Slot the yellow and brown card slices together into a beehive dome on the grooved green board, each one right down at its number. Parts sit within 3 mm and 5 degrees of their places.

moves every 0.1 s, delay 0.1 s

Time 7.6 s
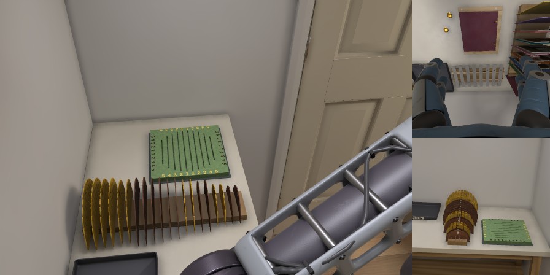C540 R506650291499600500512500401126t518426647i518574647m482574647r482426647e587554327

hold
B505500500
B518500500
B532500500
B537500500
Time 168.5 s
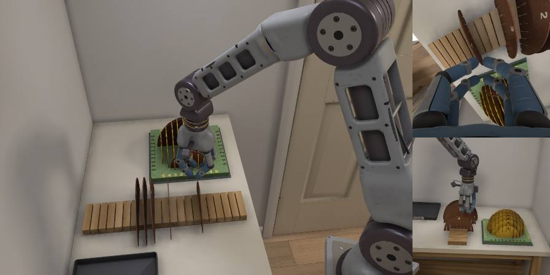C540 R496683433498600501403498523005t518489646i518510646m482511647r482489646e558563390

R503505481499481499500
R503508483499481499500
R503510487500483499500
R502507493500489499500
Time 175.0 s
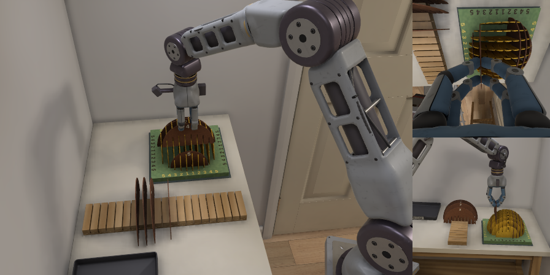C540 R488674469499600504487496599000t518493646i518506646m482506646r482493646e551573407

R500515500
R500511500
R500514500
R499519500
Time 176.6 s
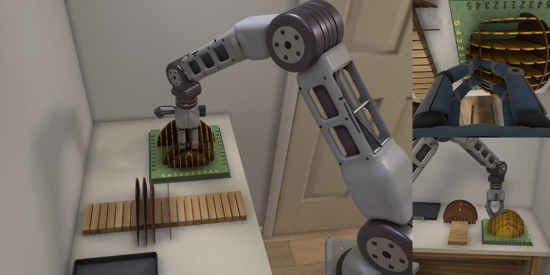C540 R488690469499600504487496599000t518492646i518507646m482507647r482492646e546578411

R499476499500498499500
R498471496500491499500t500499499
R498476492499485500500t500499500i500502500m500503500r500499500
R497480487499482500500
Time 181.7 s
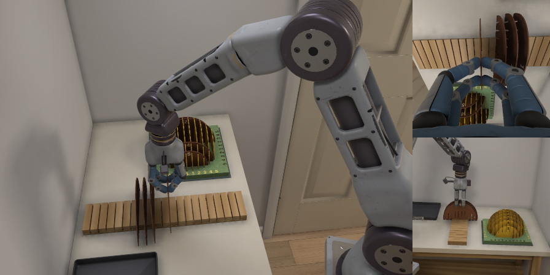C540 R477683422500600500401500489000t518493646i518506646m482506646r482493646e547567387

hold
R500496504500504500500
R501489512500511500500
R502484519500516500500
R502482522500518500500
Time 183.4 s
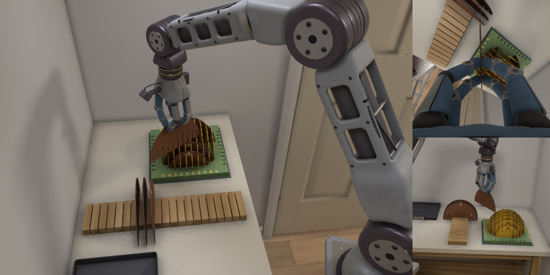C540 R480659456499600502435498576000t518493646i518506646m482506646r482493646e551568398

R505488526500519500500
R506491527500519500500
R508496525501519500500
R511503523501519500500
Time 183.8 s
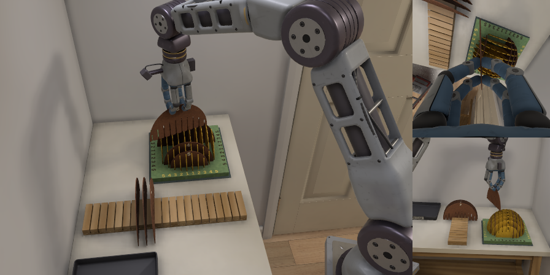C540 R483654467500600502459498591000t518493646i518506646m482506646r482493646e551571403

R512511519501519501500
R512517512501518501500
R509515504500513500500
R504508501500506500500m500485493
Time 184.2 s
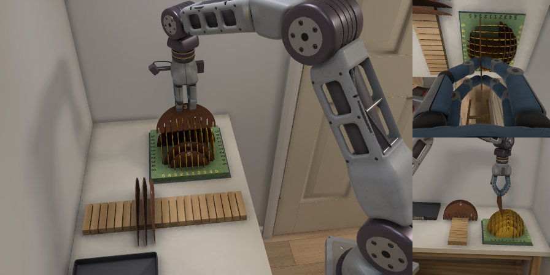C540 R488659474499600503485497599000t518493646i518506646m482506646r482493646e552572407

hold
hold
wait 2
R499502500
R499504500
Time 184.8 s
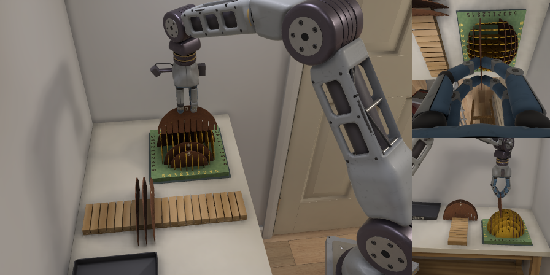C540 R488660474499600503488497599000t518493646i518506646m482506646r482493646e552572407

R499505500
R500505500
R500506500
R500508500
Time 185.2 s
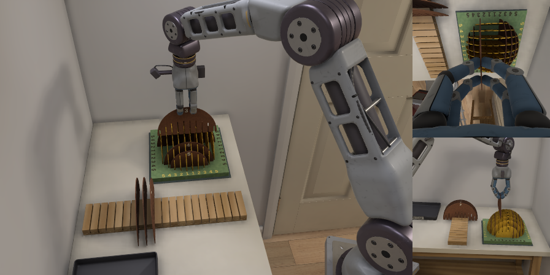C540 R488662474499600503488497599000t518493646i518506646m482506646r482493646e552573408

R500511500
R500515500
R500517500
R500517500
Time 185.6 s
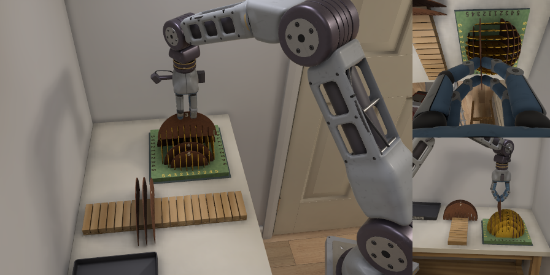C540 R488666474499600503488497599000t518493646i518506646m482506646r482494646e551573409

R500516499
R500516500
R500514500
R500511500
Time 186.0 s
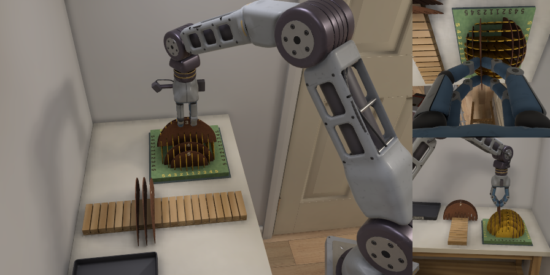C540 R488673474499600503488497599000t518493646i518506646m482506646r482494646e549575410

R500512500
R500515500
R500517500
R500517500
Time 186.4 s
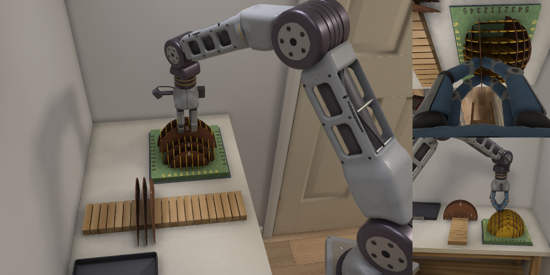C540 R488678474499600503488497599000t518494646i518506646m482506646r482494646e548576411

R500518500
R500516500
R500513501
R500509501
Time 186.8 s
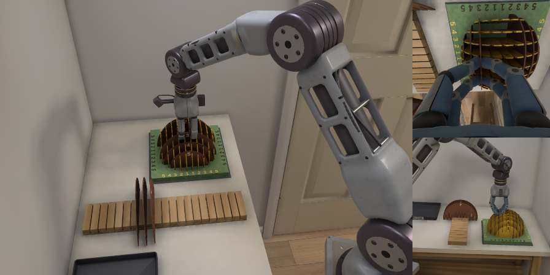C540 R488685474499600503488497599000t518494646i518506646m482506646r482494646e547578413

R500505500
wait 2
Rt500505498i500492497m500493497r500507497
R500501500t500499500i500499500m500499500r500501500
Ri500501500m500501500r500499500
R500499500
R499488500500498500500t500499500i500501500m500501500r500499500
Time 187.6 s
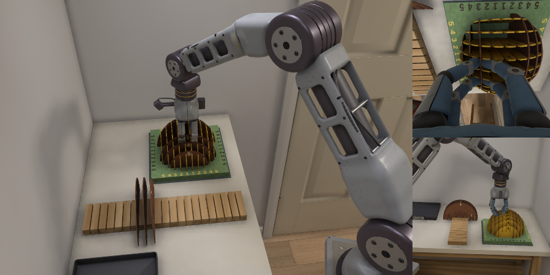C540 R488687474499600503488497599000t518492646i518507646m482507647r482492646e546579413

R499476498500496500500i500501500m500501500
R498471494501491501500t500498499i500502499m500502499r500498499
R496475490502485502500t500498500i500503500m500503500r500498500
R493481484502481503500
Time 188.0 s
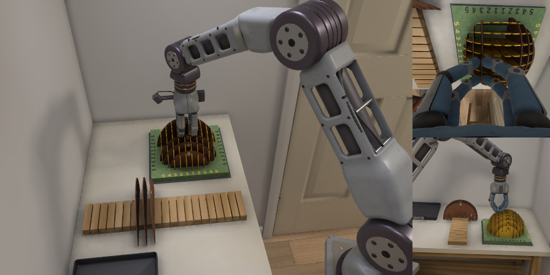C540 R487679473499600503481496598002t518491646i518508646m482509646r482491646e548576410

R491487479502481503500t500499501r500498501
R490493475502481503500
R490498474502481503500t500499500m500501500
R490500474502482503500
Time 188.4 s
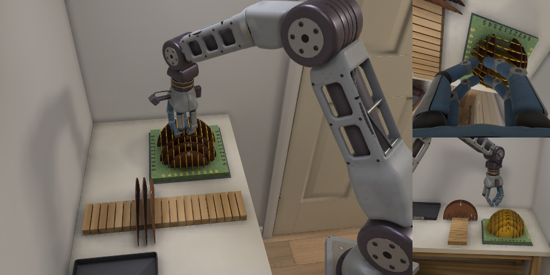C540 R484673464493600506455492589006t518489647i518511646m482511647r482489646e551571403

R490500475502482503500i500501500
R490499475502481503500
R490500474502481503500
R490500474502481503500
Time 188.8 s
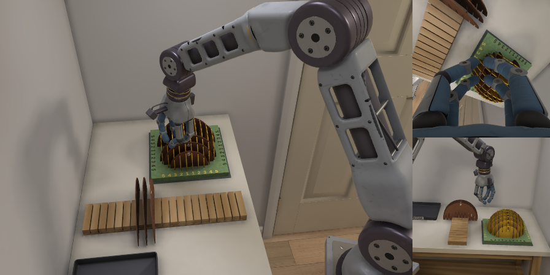C540 R479673453487599506433486573007t518488646i518511646m482512647r482489646e553567397

R490500475502481503500
R490500474501482503500
R490500474501482503500
R490500475502481503500
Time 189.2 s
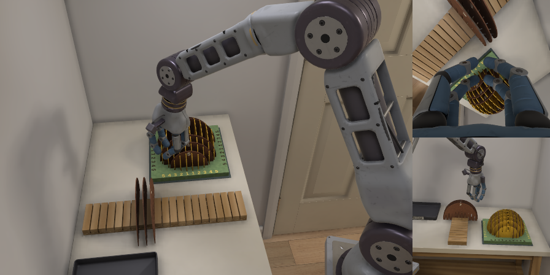C540 R475673442481598505416481551007t518488646i518512646m482512647r482489647e554565392

R491500475502481503500
R490501474502481503500
R490502475502481503500
R490506476502482503500
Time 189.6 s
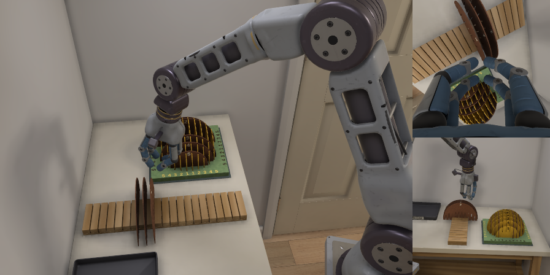C540 R470673431476597502406476524007t518488646i518512646m482512647r482489647e554563388

R491510478502482503500
R493516484501482502500
R496518491501484502500
R499513496501491502500
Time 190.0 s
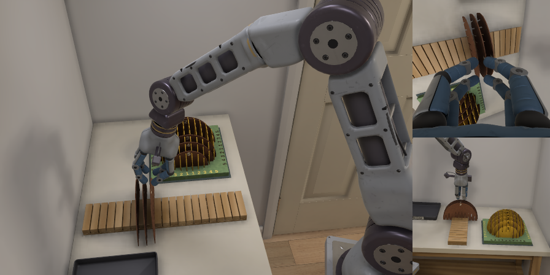C540 R466677422472596498404472497007t518488646i518512646m482512647r482489647e552564386

hold
hold
R500500501
R500502501
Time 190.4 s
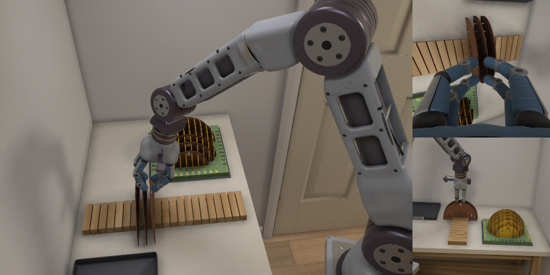C540 R466680421471596497405471490007t518488646i518512646m482512647r482489647e551565387

R500508500500499500500
R500514500
R500516500
R500513500
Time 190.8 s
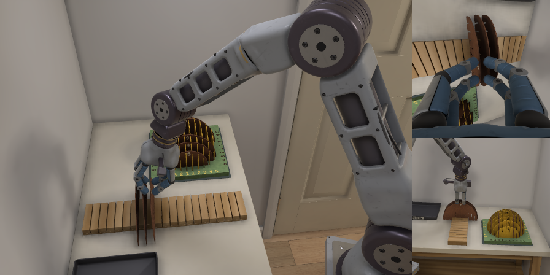C540 R466685421471596496405471489007t518488646i518512646m482512647r482489647e550566388

R500507500
R500503500
Ri500501501
Rm500502501
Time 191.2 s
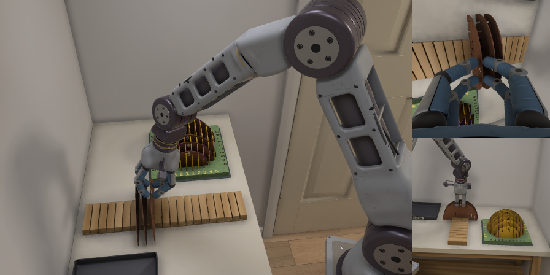C540 R466687421471596496405470489006t518488646i518511646m482510646r482489647e548567389

Rt500501500i500500501m500500501r500502500
Rt500504500i500497500m500497500r500505500
Ri500496500m500496500
Rt500504500i500496500m500496500r500505500
Rt500504500i500501500m500501500r500500499
Rt500503499i500495498m500495498r500506497
R499500500500500498500t500507496i500489494m500489494r500512494
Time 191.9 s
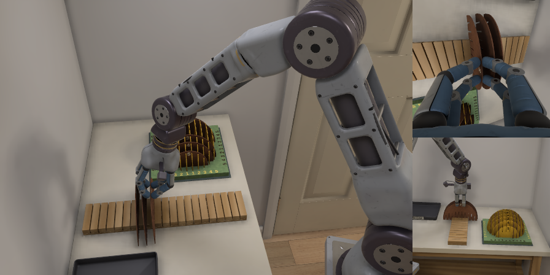C540 R466687421471596496405470489000t518492647i518508647m482508647r482492647e548567389

R498498499501500492500t500510495i500483492m500483492r500517492
R497495499502500485500t500510495
R497494500502500481500i500485493r500515493
R497494501502500481500m500486493
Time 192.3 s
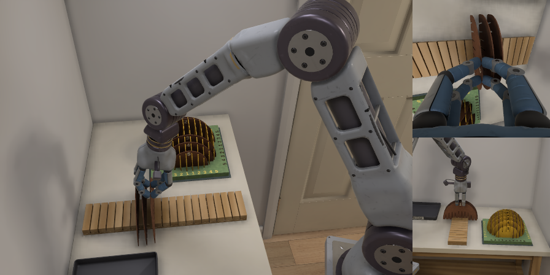C540 R466686420482598498402482488000t518493646i518507646m482507646r482493646e545568388

R498489500502500488500
R499484500
R500487500
R500496500
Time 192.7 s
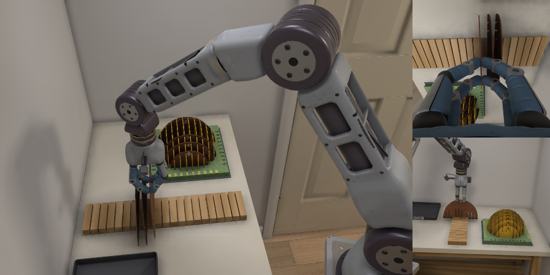C540 R466682421500600500401500488000t518493646i518506645m482506645r482493646e540571387

hold
hold
R502492506500506500500
R505483512500513500500
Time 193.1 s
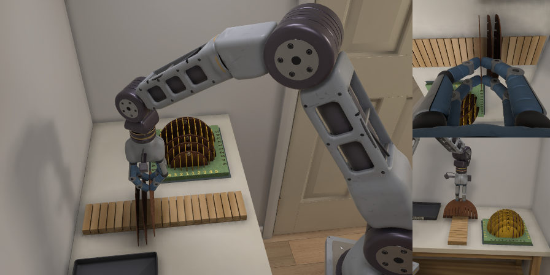C540 R466681421500600500401500488000t518493646i518506645m482506645r482493646e540571387

R507480518500516500500
R508482521500517500500
R508483523501518500500
R509483524501518500500
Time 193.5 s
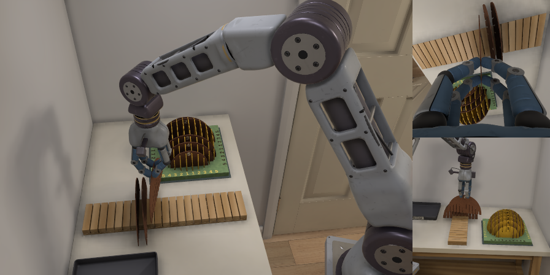C540 R468673428500600500400500510000t518493646i518506645m482506645r482493646e544569389

R509485524500518500500
R510485525500518501500
R510485525501518501500
R510484525501518500500
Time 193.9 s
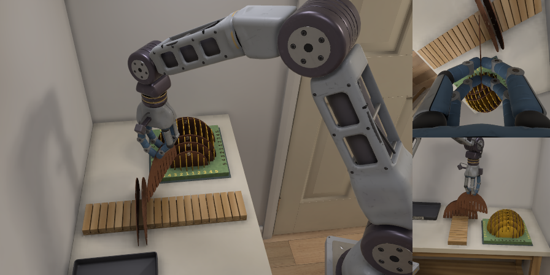C540 R472666438499600501407499536000t518493646i518506645m482506645r482493646e547568392

R509485525501518500500
R509486524501518500500
R510485524501518500500
R510485525500518500500
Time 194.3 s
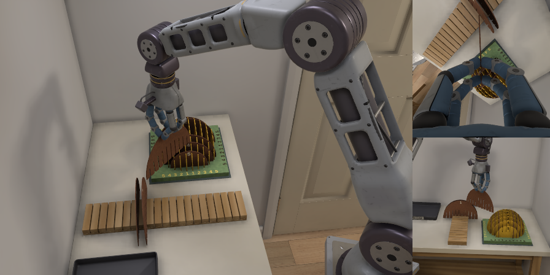C540 R476660449499600502420498560000t518493646i518506645m482506645r482493646e550568396

R510485526500518500500
R509486525501518500500
R509487525501518501500
R510489526501518501500
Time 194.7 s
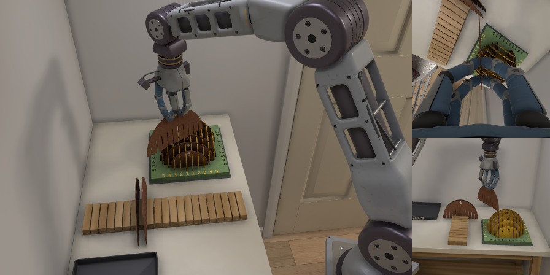C540 R481653460499600503439497579000t518493646i518506645m482506645r482493646e552569400

R510490526500518500500
R510493527501517500500
R510500527501517500500
R509507524501518500500
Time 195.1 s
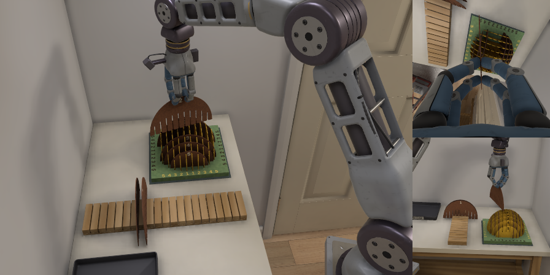C540 R485649471499600503462496593000t518493646i518506645m482506645r482493646e553570405

R506516516500517500500
R503519507500514501500
R501514502501508500500
hold
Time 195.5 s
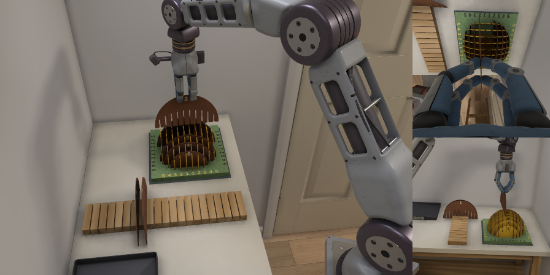C540 R488655478499600504486496599000t518493646i518506645m482506645r482493646e552573409

R500500499500500500500
hold
R500500500
R499502500500500501500
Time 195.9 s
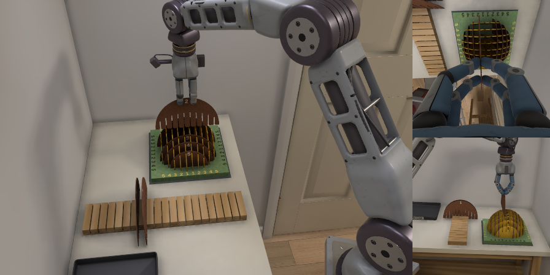C540 R488656478500600504488496599000t518493646i518506645m482506645r482493646e552573409

R499504500
R499504500
R499504500
R500505500
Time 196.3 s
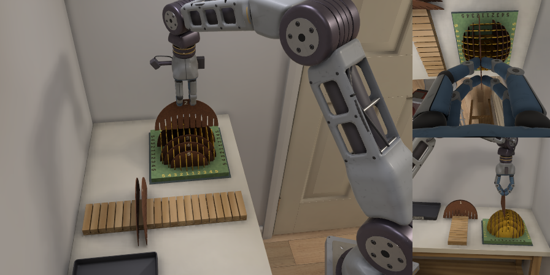C540 R487657478499600504488496599000t518493646i518506645m482506645r482493646e552573409

R500507500
R500512500
R500516500
R500518500t500510494i500487494m500487494
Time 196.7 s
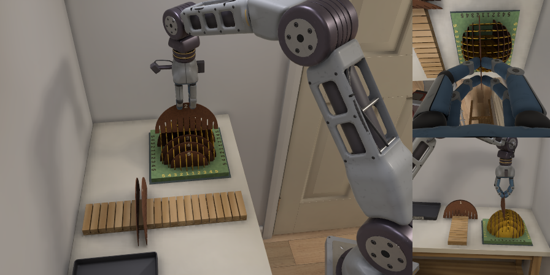C540 R487661478499600504488496599000t518493646i518506645m482506645r482493646e551574410

R500518500
R500519500
R500518499
R500514500
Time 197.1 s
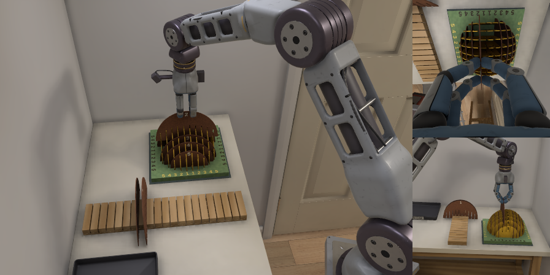C540 R487669478499600504488496599000t518493645i518506645m482506645r482493646e550575411

R500512500
R500513500
R500516500
R500519500
